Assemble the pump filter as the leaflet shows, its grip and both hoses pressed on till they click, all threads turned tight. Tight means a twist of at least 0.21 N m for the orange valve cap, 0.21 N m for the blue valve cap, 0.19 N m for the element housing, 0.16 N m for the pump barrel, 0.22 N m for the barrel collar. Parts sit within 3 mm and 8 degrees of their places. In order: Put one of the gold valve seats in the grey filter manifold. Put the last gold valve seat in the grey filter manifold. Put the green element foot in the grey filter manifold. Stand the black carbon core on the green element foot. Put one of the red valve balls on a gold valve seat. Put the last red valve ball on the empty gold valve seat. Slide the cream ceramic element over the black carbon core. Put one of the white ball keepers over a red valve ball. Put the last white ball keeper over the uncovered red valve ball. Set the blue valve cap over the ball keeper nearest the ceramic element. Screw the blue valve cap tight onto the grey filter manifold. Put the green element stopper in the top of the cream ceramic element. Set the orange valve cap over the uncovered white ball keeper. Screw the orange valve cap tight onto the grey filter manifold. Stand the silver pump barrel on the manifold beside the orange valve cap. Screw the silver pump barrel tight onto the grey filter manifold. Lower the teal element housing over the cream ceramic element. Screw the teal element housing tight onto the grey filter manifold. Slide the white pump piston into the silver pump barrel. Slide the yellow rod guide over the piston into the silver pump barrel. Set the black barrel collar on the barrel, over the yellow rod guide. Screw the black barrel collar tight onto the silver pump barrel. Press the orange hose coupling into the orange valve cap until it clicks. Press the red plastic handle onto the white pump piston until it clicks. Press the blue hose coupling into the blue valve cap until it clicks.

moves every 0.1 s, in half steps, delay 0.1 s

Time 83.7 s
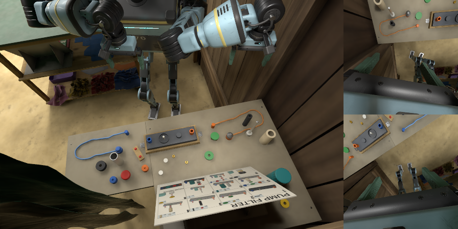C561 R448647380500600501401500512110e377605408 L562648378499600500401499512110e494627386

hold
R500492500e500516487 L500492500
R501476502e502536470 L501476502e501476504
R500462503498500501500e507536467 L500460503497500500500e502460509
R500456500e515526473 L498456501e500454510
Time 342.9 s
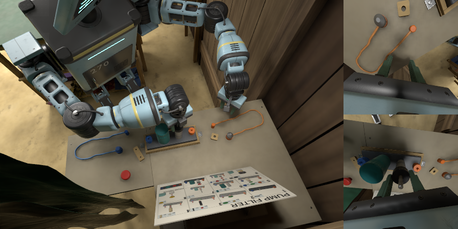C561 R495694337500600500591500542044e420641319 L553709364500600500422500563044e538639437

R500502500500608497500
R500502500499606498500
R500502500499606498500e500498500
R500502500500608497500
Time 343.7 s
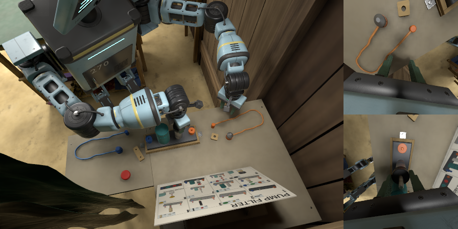C561 R495695337500600500539500408044e420641319 L553709364500600500422500563044e538639437

R500502500499608498500
R500502500499606498500e500498500
R500502500497604500500
R500502500498592501500
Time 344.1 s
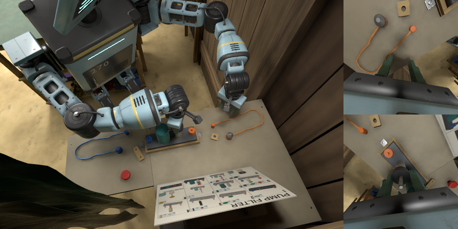C561 R495695337500600501462501408044e420642319 L553709364500600500422500563044e538639437

R500500500500578500500
R500500500500572500500
R500500500500570500500e499496498
R500500500500570500500
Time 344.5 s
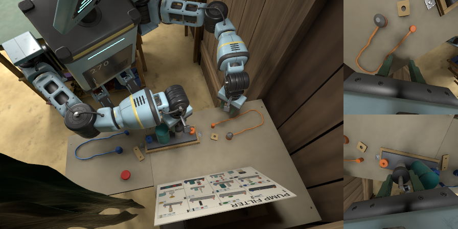C561 R495695337500600501415500447044e420643319 L553709364500600500422500563044e538639437

R500500500500566500500
R500500500500544500500
hold
hold
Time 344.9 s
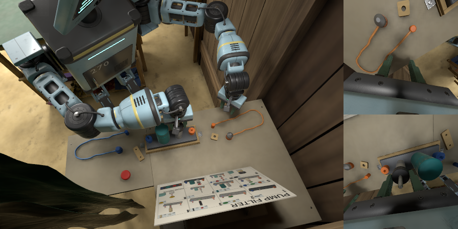C561 R495695337500600501401500486044e420643319 L553709364500600500422500563044e538639437

hold
R499500498500504500511 L496502498500518500500
L494502495500538500500
L491502492500560500500
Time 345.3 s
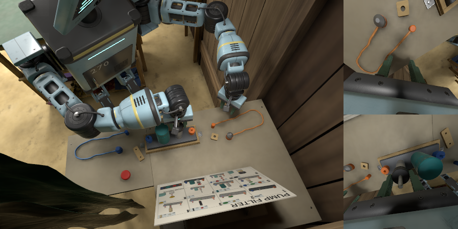C561 R495695337500600501401500487043e420643319 L553709364500600500425500567044e538639437

L489502489501578502500
L487504490501590502500
L487504490500596500500e498500491
L487504490500600500500e497496490
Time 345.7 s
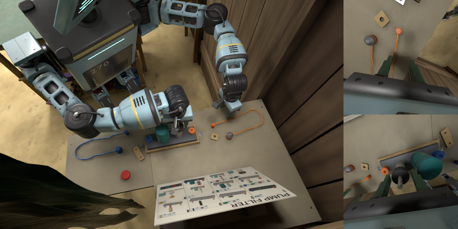C561 R495695337500600501401500489054e420643319 L551710362500600500471500596044e537640436

R500498500 L487502487502600499500
R500484500 L489502489503600500500
R499464498 L487506490501600502489
R492434493 L488504491500600500500
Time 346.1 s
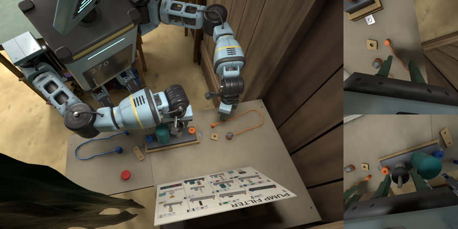C561 R495694337500600501401500489054e420642319 L548711359500600500544500590044e537640433

R478418484 L488504491500600500500
R449430464e455462461 L490504490503600500500
R422458442e428476442 L490504490503600500500
R407490428e410498436 L490504490501600502500
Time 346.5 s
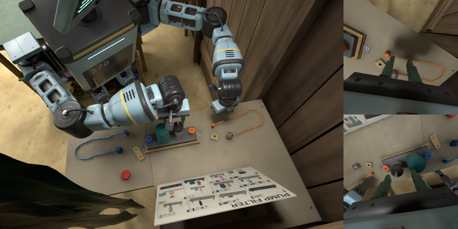C561 R489679333500600500401500489054e415634314 L546712357500600500593500536033e536641432

R404514428500500500503e404514441 L490502490501600502500
R404528428e398520447 L491504492500600500500
R405532429e401520457 L489504493500600500500
R405536429e400522466 L491506495501600502500
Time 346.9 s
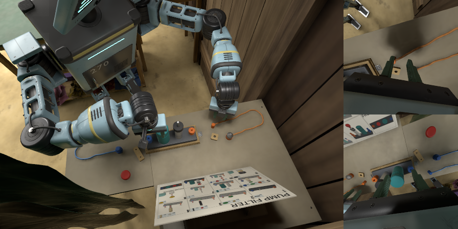C561 R469680317501600500401501489057e394636301 L544712355500600500593500463033e535642430

R408536430e402520475 L491504492501596502500
R410550433e405526482 L486512488503582500500
R417562438e413528489 L482514483502562499500
R430582448 L482524483500534500500
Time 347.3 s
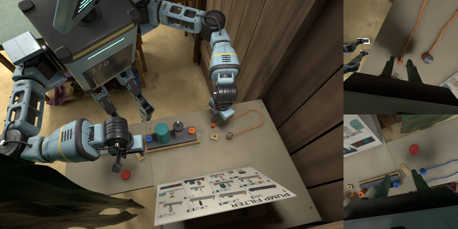C561 R449688302501600500401501489057e372641295 L541714353500600501548501412033e534643428

R444594457498498501500 L486528488500512500500
R464598473 L494518495
R481594485
R492572493 L500500500
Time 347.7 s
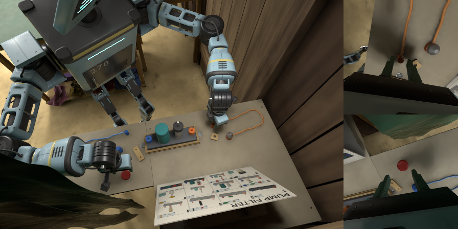C561 R437708293500600500401500488057e360649295 L538719351500600501533501406033e533645425

R498546497
R500522500
hold
hold
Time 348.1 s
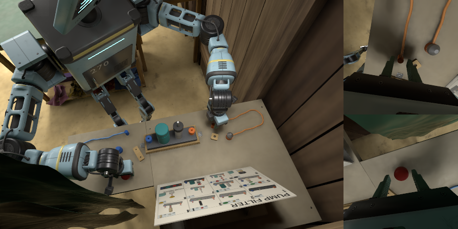C561 R436719292500600500401500488057e359654296 L538719351500600501534501406033e533645425

hold
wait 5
L498514497
L495528496
L493534498
